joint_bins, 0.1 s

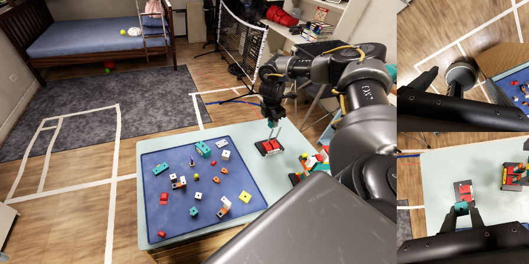R joints 94 66 -119 76 -74 -10 24, 443 -677 202, -8 -33 -94, -98 22 0, 28. L joints 117 48 -126 133 -67 3 -162, 399 320 299, 0 -1 -100, 48 -88 1, 110. Torso joints 801. Base. Camera 117 -46 778, 58 -39 -72, -56 -83 0

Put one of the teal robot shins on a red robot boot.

128 129 128 127 128 128 127 1 128 128 128 128 128 128 128 255 128 128 128 128
